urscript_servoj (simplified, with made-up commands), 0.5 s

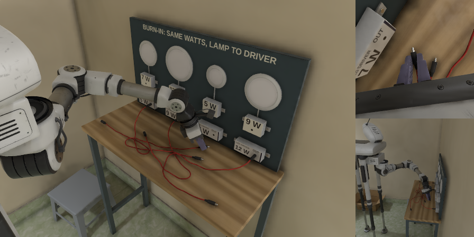R joints -52 91 99 112 100 57 -20, 768 -92 38, 31 -29 -91, -68 -74 0, 10. Torso joints 634. Base. Camera 117 -538 680, 63 55 -55, 66 -75 0
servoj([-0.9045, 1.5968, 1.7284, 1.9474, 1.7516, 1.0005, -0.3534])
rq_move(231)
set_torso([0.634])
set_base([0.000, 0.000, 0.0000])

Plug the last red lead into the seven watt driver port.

servoj([-0.7905, 1.6536, 1.6925, 1.9965, 1.9491, 1.2540, -1.2043])
rq_move(254)
